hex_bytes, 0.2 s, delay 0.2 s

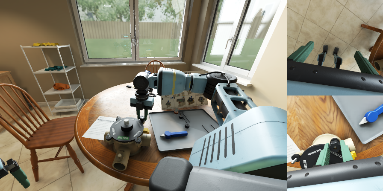R -7 378 481, 0 100 0, 95 0 -30, 28. L -350 341 108, 0 100 0, 56 0 83, 110. Base. Head -56 27. Camera 1269, 0 45 89, 100 0 0

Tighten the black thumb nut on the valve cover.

7FB80480180A809D01FF9800800800800800800000800800800800800
